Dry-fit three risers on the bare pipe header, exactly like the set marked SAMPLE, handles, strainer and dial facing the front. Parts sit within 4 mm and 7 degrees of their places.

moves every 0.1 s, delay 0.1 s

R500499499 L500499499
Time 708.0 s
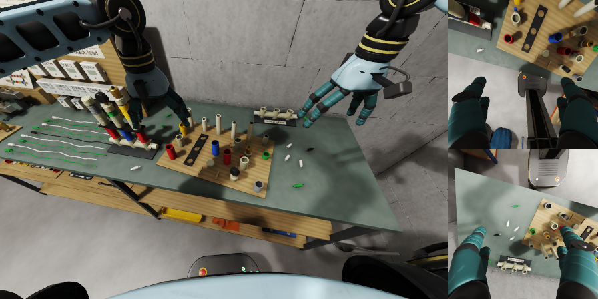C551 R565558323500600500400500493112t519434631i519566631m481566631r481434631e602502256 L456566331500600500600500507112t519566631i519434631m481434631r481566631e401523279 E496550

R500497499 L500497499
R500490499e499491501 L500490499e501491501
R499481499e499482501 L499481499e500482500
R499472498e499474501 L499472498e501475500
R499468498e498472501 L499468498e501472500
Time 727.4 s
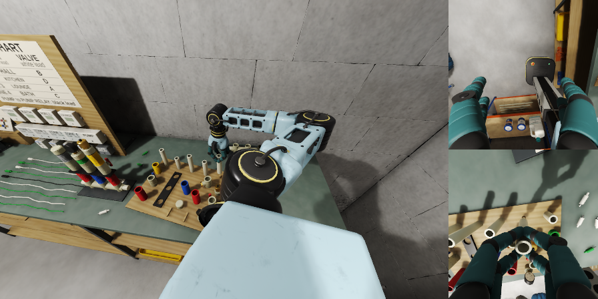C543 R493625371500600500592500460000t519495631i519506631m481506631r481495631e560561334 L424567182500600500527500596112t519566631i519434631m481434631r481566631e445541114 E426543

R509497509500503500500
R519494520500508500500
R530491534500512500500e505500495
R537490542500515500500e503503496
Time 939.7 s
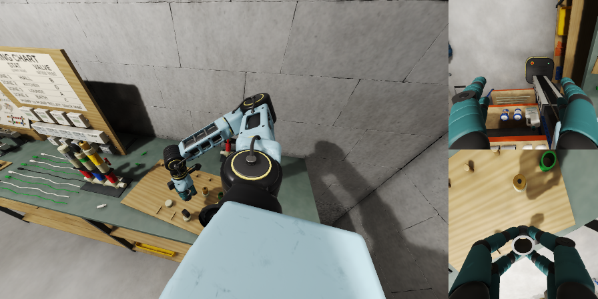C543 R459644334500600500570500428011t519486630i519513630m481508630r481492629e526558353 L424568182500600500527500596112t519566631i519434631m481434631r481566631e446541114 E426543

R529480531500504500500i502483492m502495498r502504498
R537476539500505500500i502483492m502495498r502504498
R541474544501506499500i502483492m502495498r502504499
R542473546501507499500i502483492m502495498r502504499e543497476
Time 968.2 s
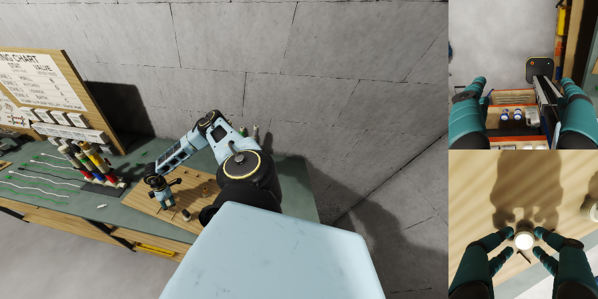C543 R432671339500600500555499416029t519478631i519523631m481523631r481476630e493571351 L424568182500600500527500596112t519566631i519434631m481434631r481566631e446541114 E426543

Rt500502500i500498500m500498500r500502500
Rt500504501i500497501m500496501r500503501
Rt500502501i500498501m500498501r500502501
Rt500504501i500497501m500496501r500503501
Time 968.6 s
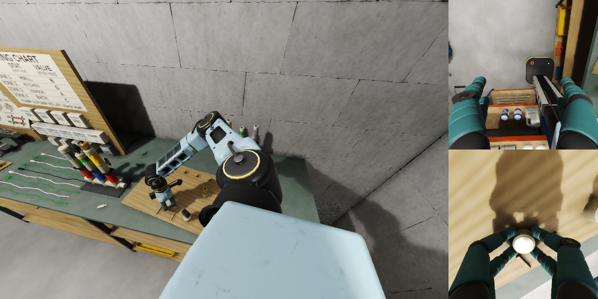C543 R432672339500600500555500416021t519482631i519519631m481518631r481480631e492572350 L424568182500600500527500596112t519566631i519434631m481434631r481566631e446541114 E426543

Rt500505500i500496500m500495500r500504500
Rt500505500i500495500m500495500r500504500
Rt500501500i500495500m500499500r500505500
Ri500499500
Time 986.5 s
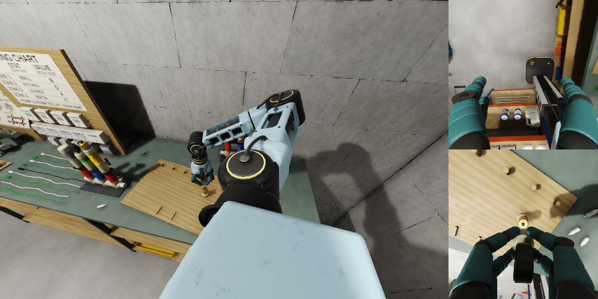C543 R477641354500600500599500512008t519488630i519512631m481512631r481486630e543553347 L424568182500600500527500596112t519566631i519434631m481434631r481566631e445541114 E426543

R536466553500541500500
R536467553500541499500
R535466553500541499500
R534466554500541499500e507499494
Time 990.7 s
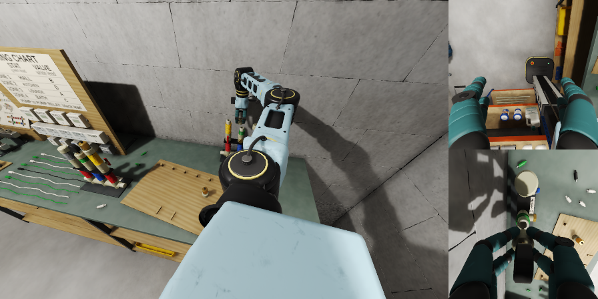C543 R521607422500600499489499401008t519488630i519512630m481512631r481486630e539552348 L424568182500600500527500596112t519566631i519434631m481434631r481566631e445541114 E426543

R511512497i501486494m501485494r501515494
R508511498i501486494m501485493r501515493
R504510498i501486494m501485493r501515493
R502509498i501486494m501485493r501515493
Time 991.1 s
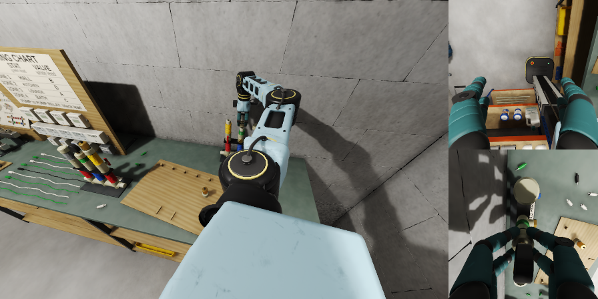C543 R524612422501600499489499401008t519488630i519512630m481512631r481486630e541552348 L424568182500600500527500596112t519566631i519434631m481434631r481566631e445541114 E426543

R500509498i501486494m501485493r501515493
R500511498i501486494m501485493r501515493
R500513499i501486494m501485493r501515493
R501514499i502486494m502485493r501515493
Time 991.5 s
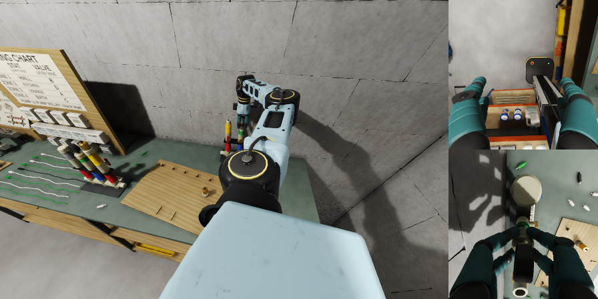C543 R524615422501600499489499401008t519488630i519512630m481512631r481486630e541552348 L424568182500600500527500596112t519566631i519434631m481434631r481566631e445541114 E426543

R500510499i502486494m502485493r501515493
Ri502486494m502485493r502515493
Rt499507498i502488495m502488495r502513495
R501500498t499506498i502490496m502489496r502511496
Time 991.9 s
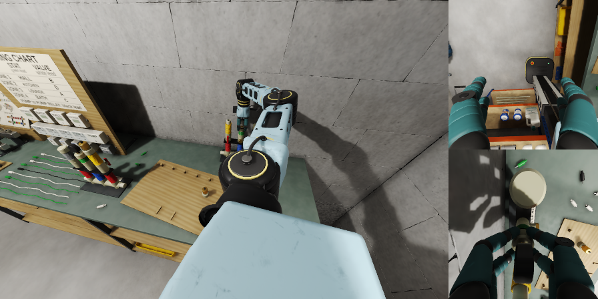C543 R524619422501600499489499401008t519488630i519512630m481512631r481486630e540553348 L424568182500600500527500596112t519566631i519434631m481434631r481566631e445541114 E426543

Ri502491496m502490496r502510496
Ri502489495m502488495r502512495
Rt500503499i501494498m501494498r501506498
Rt501500500i500499500m500499500r500501500
Rt500498500i500502500m500502500r500498500
Rt500496500i500504500m500504500r500496500
Rt499492500i500507500m500508500r500493500
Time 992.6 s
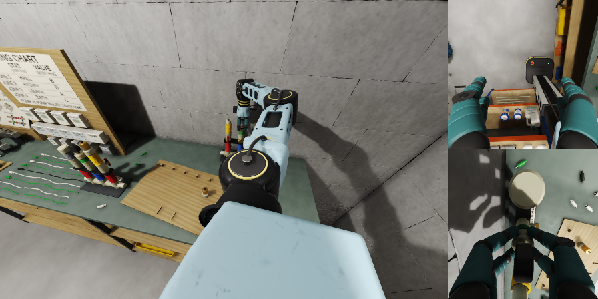C543 R524619422501600499489499401013t519486631i519514631m481514631r481484630e540553348 L424568182500600500527500596112t519566631i519434631m481434631r481566631e445541114 E426543

Rt499492500i500508500m500509500r500492500
Ri500505500m500506500r500495500
Rt500499500m500502500r500500501
hold
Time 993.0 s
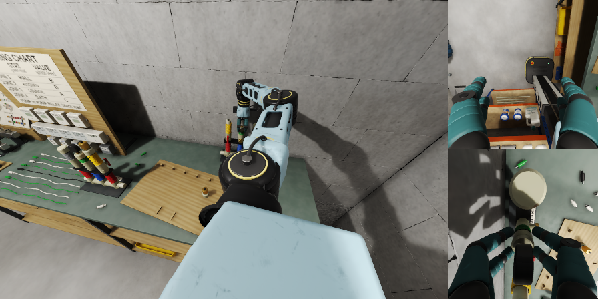C543 R524619422501600499489499401028t518477631i519521631m481522631r481477631e540553348 L424568182500600500527500596112t519566631i519434631m481434631r481566631e445541114 E426543

hold
R501490499t500496500i500504500m500504500r500496500
R501480499
R501471499i500504500
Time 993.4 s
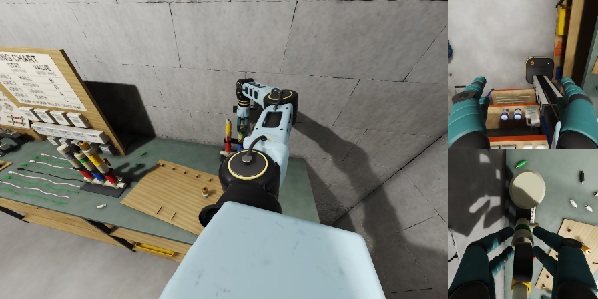C543 R524618422501600499489499401030t519476631i519523631m481523631r481477631e540553348 L424568182500600500527500596112t519566631i519434631m481434631r481566631e445541114 E426543

R501467498e503499499
R500466498e501497499
R501466498e500499501
R501468499e498495500
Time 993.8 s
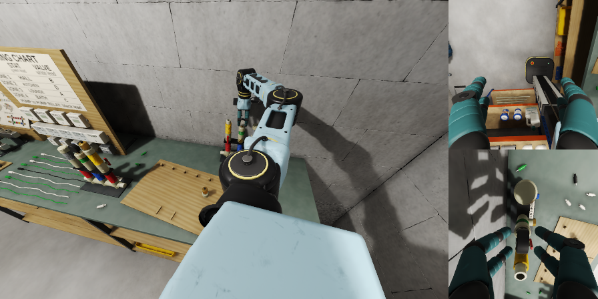C543 R524607422501600499489499401036t519474631i519526631m481526631r481474631e541552348 L424567182500600500527500596112t519566631i519434631m481434631r481566631e445541114 E426543

R501472499e497496502
R501481499
hold
hold
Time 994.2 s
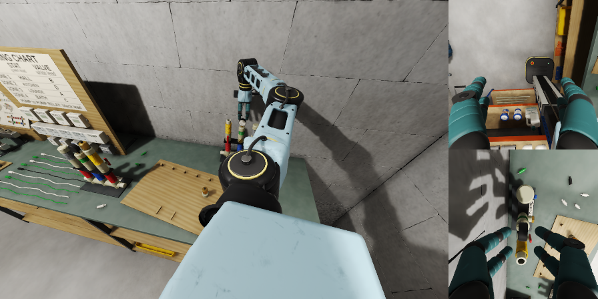C543 R524599422501600499489499401036t519474631i519526631m481526631r481474631e541550348 L424567182500600500527500596112t519566631i519434631m481434631r481566631e445541114 E426543

hold
hold
R494494489500498500500t500498500i500502500m500502500r500498500
R486490479500496500500
R477496464500494500500
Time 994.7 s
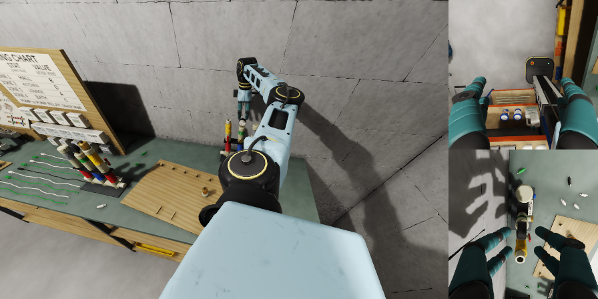C543 R523598420501600499490499400037t519473631i519527631m481527631r481473631e541550347 L424567182500600500527500596112t519566631i519434631m481434631r481566631e445541114 E426543

R470507454500492501500
R466518447500491501500e530503480
R464525445499491501500
R465531447499491501500
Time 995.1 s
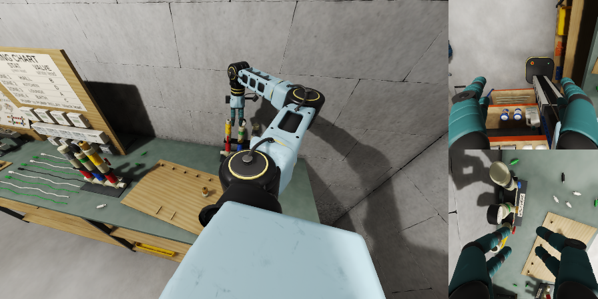C543 R513600407502600501499501400039t519472631i519528631m481528631r481472631e551549342 L424568182500600500527500596112t519566631i519434631m481434631r481566631e445541114 E426543

R466536449499492501500
R468540452499492501500
R469543453499492501500e504505497
R470545454499492501500
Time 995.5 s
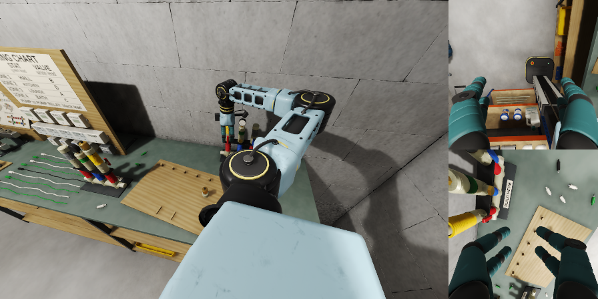C543 R502612390502600501509501400039t519472631i519528631m481528631r481472631e556550338 L424568182500600500527500596112t519566631i519434631m481434631r481566631e445541114 E426543

R470545454499493501500
R469544455499493501500
R469543454499492501500
R469542454499492501500e485505513
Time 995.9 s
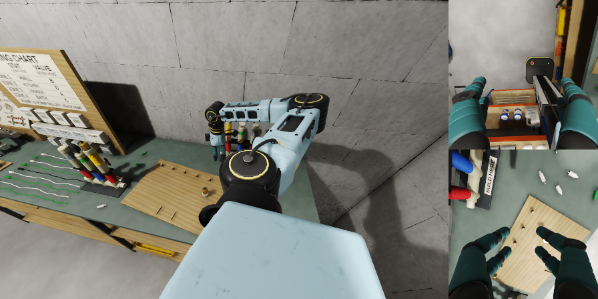C543 R491628376501600500517500402039t519472631i519528631m481528631r481472631e555551339 L424568182500600500527500596112t519566631i519434631m481434631r481566631e445541114 E426543

R469541453499492501500e481507515
R470541454500492501500
R471541456500492501500
R478540466500494501500
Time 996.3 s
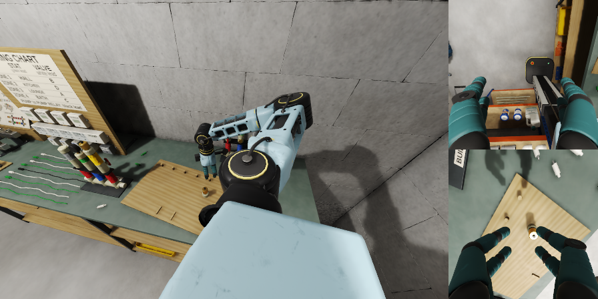C543 R480642360501600500527500404039t519472631i519528631m481528631r481472631e548553344 L424568182500600500527500596112t519566631i519434631m481434631r481566631e445541114 E426543

R485536477
R494524488
hold
R501503498
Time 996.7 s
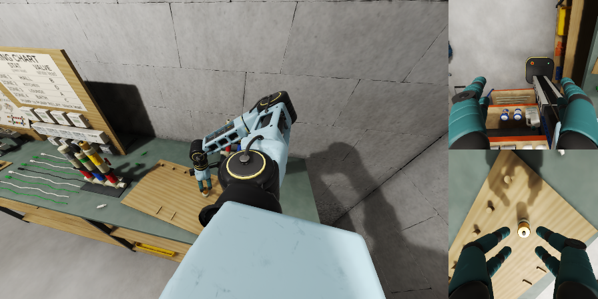C543 R475654353500600500531500405039t519472631i519528631m481528631r481472631e539555349 L424568182500600500527500596112t519566631i519434631m481434631r481566631e446541114 E426543

hold
hold
hold
hold
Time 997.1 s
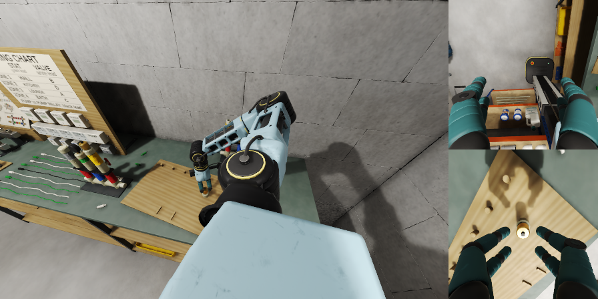C543 R475654353500600500531500405039t519472631i519528631m481528631r481472631e538555350 L424568182500600500527500596112t519566631i519434631m481434631r481566631e445541114 E426543

hold
R501499500
R502499501
hold
hold
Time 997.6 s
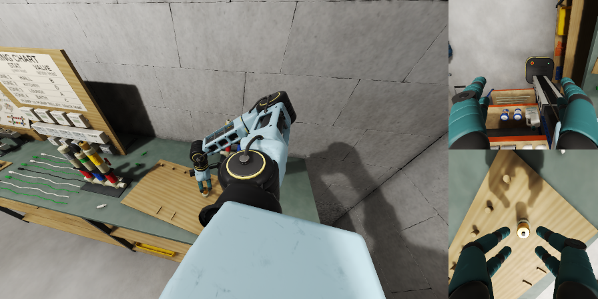C543 R475654353500600500531500405039t519472631i519528631m481528631r481472631e538555349 L424568182500600500527500596112t519566631i519434631m481434631r481566631e445541114 E426543

hold
R501509499500499500500t500505500i500495500m500495500r500505500
R501518499
R501525499t500505500m500495500r500505500
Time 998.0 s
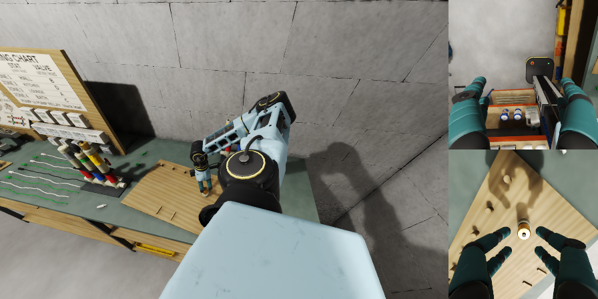C543 R475655353500600500531500405035t519474631i519526631m481526631r481474631e538555350 L424568182500600500527500596112t519566631i519434631m481434631r481566631e445541114 E426543

R500527499i500497499m500496499r500504499
R500527499t500506499i500491498m500491498r500509498
R501526499t500501500i500499500m500499500r500501500
R501525499t500499500
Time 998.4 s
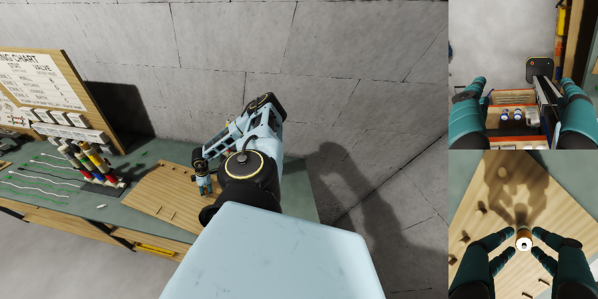C543 R475665353500600500531500405024t519480631i519520630m481519630r481481630e532557352 L424568182500600500527500596112t519566631i519434631m481434631r481566631e446541114 E426543

R502523499
R501516499
hold
Rm500501500
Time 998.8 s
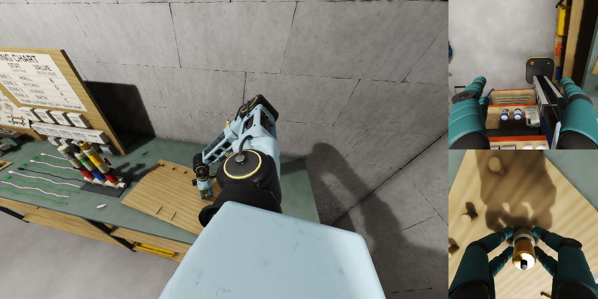C543 R475672353500600500531500405028t519478631i519522631m481521631r481479631e526559353 L424568182500600500527500596112t519566631i519434631m481434631r481566631e446541114 E426543

Rt500504500i500496500m500495500r500505500
hold
Rt500504500
Rt500504500i500496500m500495500r500505500
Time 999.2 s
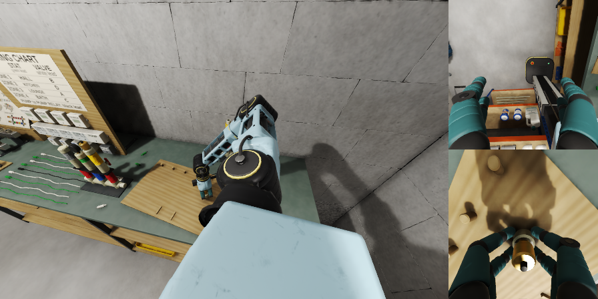C543 R475672353500600500532500405022t519481631i519519631m481518631r481482631e526560353 L424568182500600500527500596112t519566631i519434631m481434631r481566631e446541114 E426543

Rt500504500i500496500m500495500r500505500
Rt500504500i500496500m500495500r500505500
Rt500505500i500496500m500500499r500499500
Rt500503499i500495499m500494498r500506498
Rt500506497i500490496m500488495r500512495
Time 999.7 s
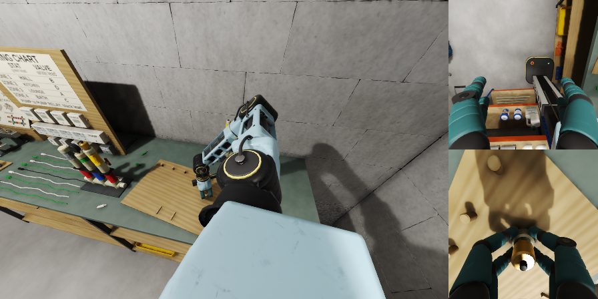C543 R475672353500600500531500405014t519486631i519516631m481515631r481485631e526560353 L424568182500600500527500596112t519566631i519434631m481434631r481566631e446541114 E426543

Ri500489495m500487495r500513495
R501498500r500511496
R501488499i500491496m500490496
R501477499
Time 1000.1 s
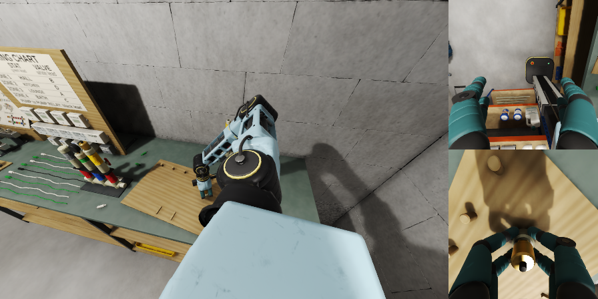C543 R476672353500600500531500405012t519486630i519514630m481513631r481487631e526560353 L424568182500600500527500596112t519566631i519434631m481434631r481566631e446541114 E426543

R500469499
R500469500
R501478499t500506498i500490496m500489495r500512495
R501488499t500507497i500488495m500487494r500514494
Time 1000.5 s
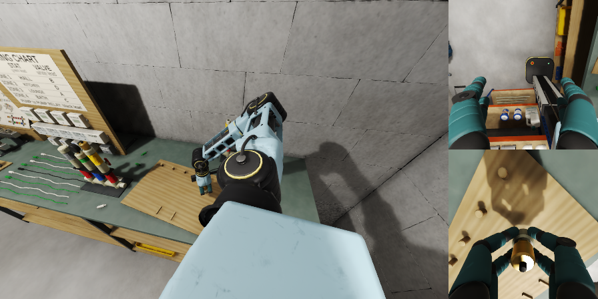C543 R475663353500600500531500405012t519486630i519514630m481513631r481487631e532557352 L424568182500600500527500596112t519566631i519434631m481434631r481566631e445541114 E426543

Rt500508497i500487495m500485494r500516493
Rm500486494
Rr500515493
Rt499508497i500486494m500488495r500513494
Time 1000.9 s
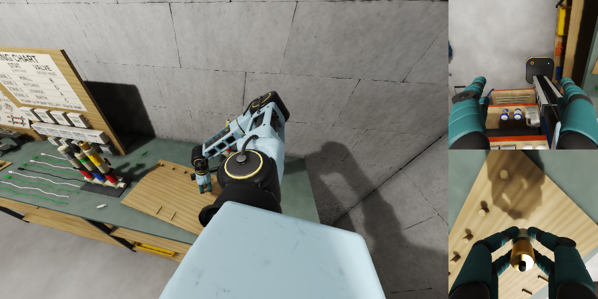C543 R475661353500600500531500405011t520487630i519514630m481511630r481488630e534556351 L424568182500600500527500596112t519566631i519434631m481434631r481566631e446541114 E426543

R503494504e506501496
R506485514e514499495
R511474526e522496491
R515465536e526495488
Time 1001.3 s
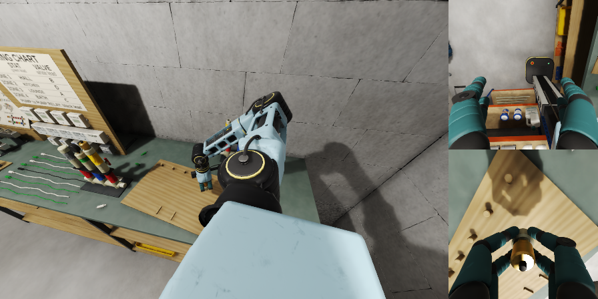C543 R476658356500600500531500405011t519487630i519514630m481511630r481489630e536556351 L424568182500600500527500596112t519566631i519434631m481434631r481566631e446541114 E426543

R518459542
R518456544
R518455545
R518454546
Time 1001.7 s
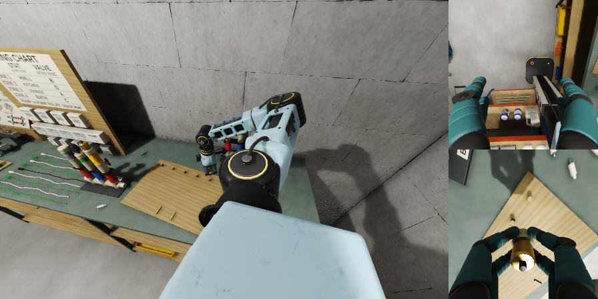C543 R482645370500600500531500405011t519487630i519514630m481511630r481489630e544554346 L424568182500600500527500596112t519566631i519434631m481434631r481566631e445541114 E426543

R519454546
R519454546501499500500
R519455546e502501499
R518455545e497502502
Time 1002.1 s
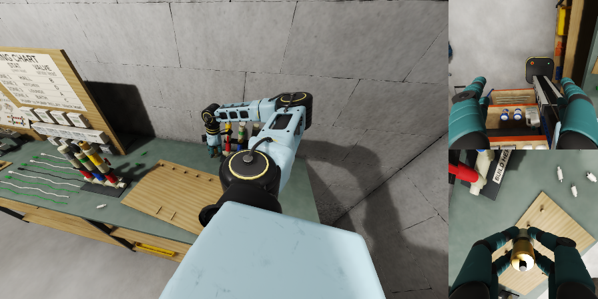C543 R488629386500600500532500405011t519487630i519514630m481511630r481489630e548552344 L424568182500600500527500596112t519566631i519434631m481434631r481566631e445541114 E426543

R518455545e493501504
R518454545e488501508
R518454546
R518454546501500499500
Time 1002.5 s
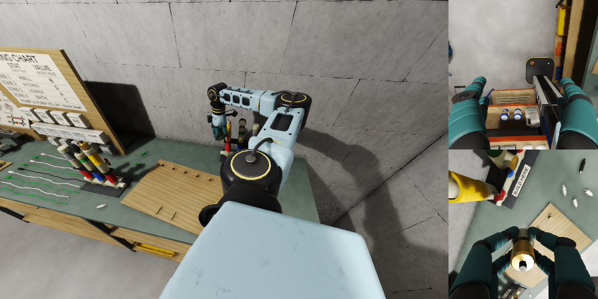C543 R494614401499600500532500405011t519487630i519514630m481511630r481489630e547553345 L424568182500600500527500596112t519566631i519434631m481434631r481566631e445541114 E426543

R518455546
R518455546
R516465541i501486494m501489495r501512495
R513482532
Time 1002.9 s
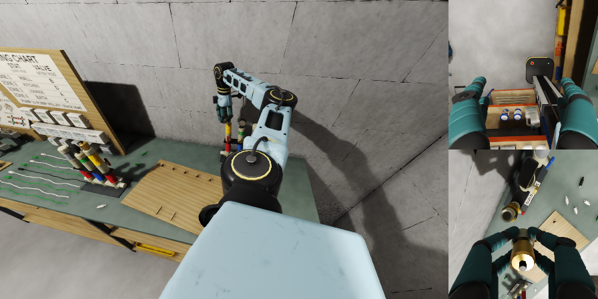C543 R500599417500600500533500405011t519487630i519514630m481511630r481489630e538553349 L424568182500600500527500596112t519566631i519434631m481434631r481566631e445541114 E426543

R509496521i501485494m501489495r501512495
Ri501485494m501489496r501512495
R503501504i501485494m501489496r501512495
Ri501486494m501489496r501513495
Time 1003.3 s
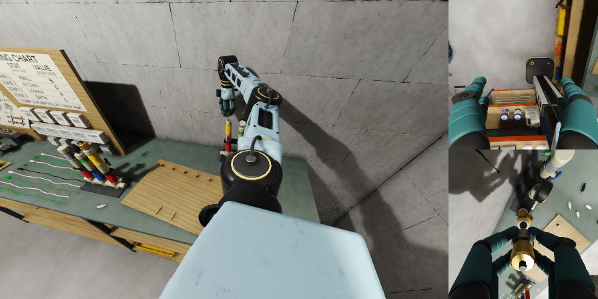C543 R503597424500600500532500405011t519487630i519514630m481511630r481489630e528553352 L424568182500600500527500596112t519566631i519434631m481434631r481566631e446541114 E426543

Ri501486494m501489495r501513495
Ri501486494m501489495r501513495
Ri501486494m501489495r501513494
Ri501486494m502489495r502513494
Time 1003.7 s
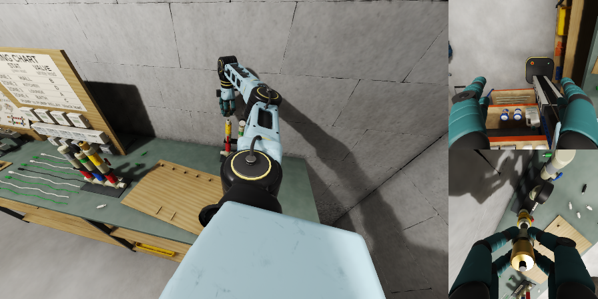C543 R503597425500600501532500405011t519487630i519514630m481511630r481489630e528553353 L424568182500600500527500596112t519566631i519434631m481434631r481566631e445541114 E426543

Ri502485494m502489495r502513494
Ri502485494m502489495r502512494
R501498497t498508497i502485493m502489495r502512494
R501498497i502485493m502489495r502512494
R501498497i502485493m502489495r502512494
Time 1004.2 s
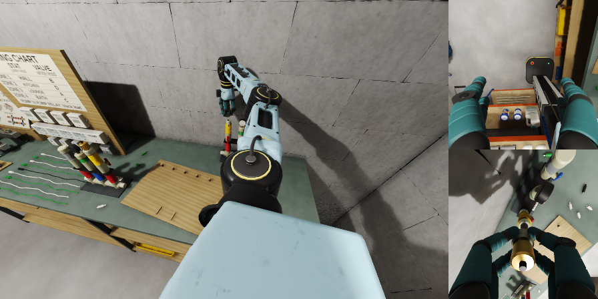C543 R503597425500600501532500405011t519487630i519514630m481511630r481489630e528553353 L424568182500600500527500596112t519566631i519434631m481434631r481566631e446541114 E426543

Ri502486494m502489495r502512495
Ri502486494m502489495r502512495
Ri502486494m502489495r502512495
Ri502486494m502489495r502512495
Ri502486494m502489495r502512495
Ri502486494m502489495r502512495
Ri502486494m502489495r502512495
Ri502486494m502489495r502512495
Ri502485494m502489495r502512495
Ri502485494m502489495r502512495
Ri502485494m502489495r502512495
Ri502485493m502489495r502512495
Ri502485493m502489495r502512495
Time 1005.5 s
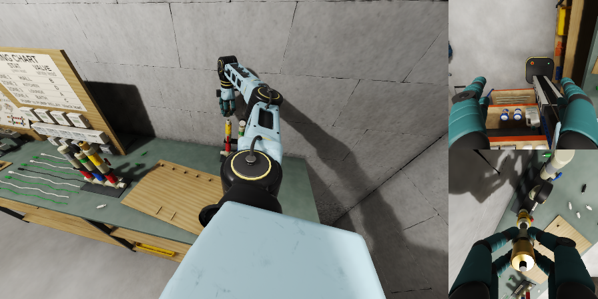C543 R503597424500600501532500405011t519486630i519514630m481511630r481488630e528553352 L424568182500600500527500596112t519566631i519434631m481434631r481566631e446541114 E426543

R503502499500499500500i502485493m502489495r502512495
R507507500500499499500i502485494m502489495r502512495
R509511500i502486494m502489495r502512495
R507512500500500499500i502485494m502489495r502512495
R504511499i502485493m502489495r502512495
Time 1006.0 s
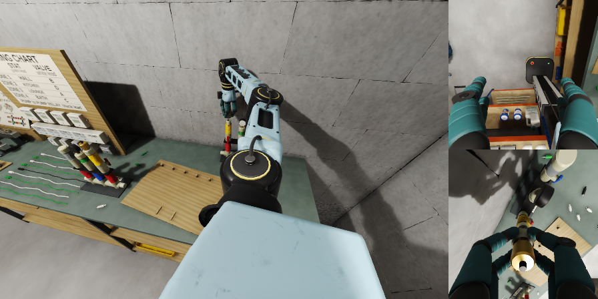C543 R505600425501600500533500406011t519486630i519514630m481511630r481488630e529553352 L424568182500600500527500596112t519566631i519434631m481434631r481566631e446541114 E426543

R502510499i502485493m502489495r502512495
R501509498i502485493m502489495r502512495
R501509498i502485493m502489495r502512495
R501511498i502485493m502489495r502512495
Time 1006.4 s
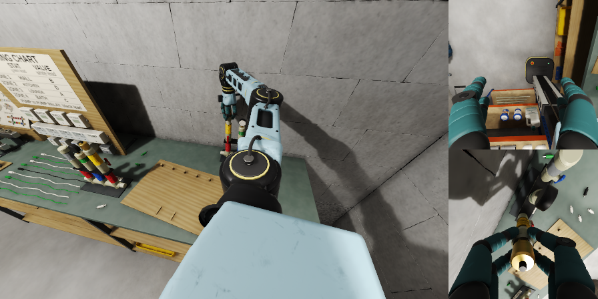C543 R505604425502600500533500406011t519486630i519514630m481511630r481488630e529553352 L424568182500600500527500596112t519566631i519434631m481434631r481566631e446541114 E426543

R501514498i502485493m502489495r502512495
R501512499i502485493m502489495r502512495
R501507499i502485493m502489495r502512495
Ri502485493m502489495r502512495
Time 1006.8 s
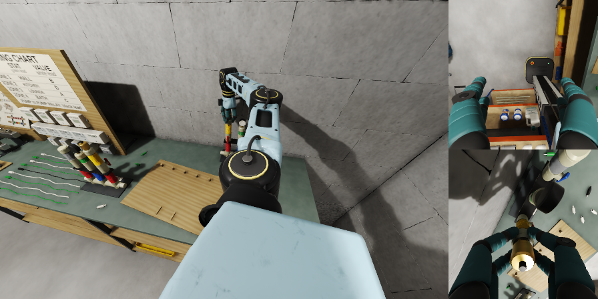C543 R505609425502600500533500406011t519486630i519514630m481511630r481488630e529553352 L424568182500600500527500596112t519566631i519434631m481434631r481566631e445541114 E426543

Ri502485493m502489495r502512495
R501499498i502485493m502489495r502512495
Ri502485493m502489495r502512495
Rt499506497i502489495m502492496r502509496
Rt500502500i501496499m501497499r501503499
Rt500499500i500501500m500501500r500499500
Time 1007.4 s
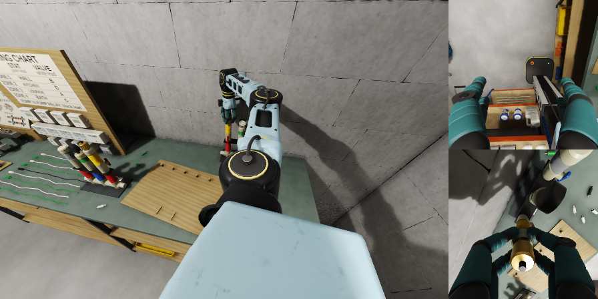C543 R505609425502600500533500406011t519486630i519514630m481511630r481488630e529553352 L424568182500600500527500596112t519566631i519434631m481434631r481566631e445541114 E426543

Rt500497500i500503500m500503500r500497500
Rt500495500i500505500m500505500r500495500
Rt499493500i500506500m500509500r500492500
Rt499493501i500506501m500509501r500491501
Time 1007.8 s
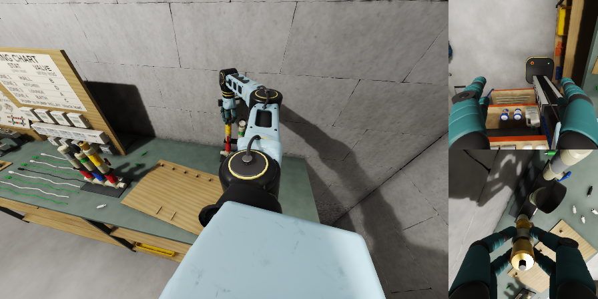C543 R505609425502600500533500406020t519482630i519518630m481515630r481484630e529553352 L424568182500600500527500596112t519566631i519434631m481434631r481566631e445541114 E426543

Rt499497501i500503501m500506501r500494501
Rr500498500
Rt500501500
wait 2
R501486498
R501473498
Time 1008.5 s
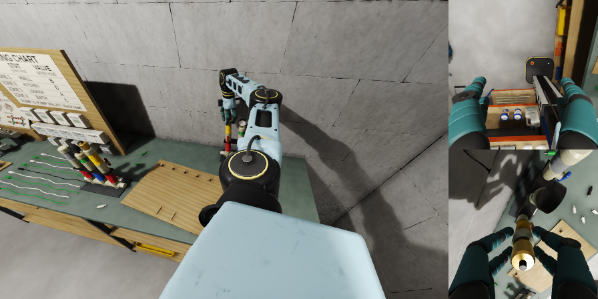C543 R505609425502600500533500406028t518478631i519522631m481522631r481478631e529553352 L424568182500600500527500596112t519566631i519434631m481434631r481566631e445541114 E426543

R501462498
R501459498t500494500i500506500m500506500r500494501
R500458494t500484500i500516500m500516500r500484501
R498461487r500484500
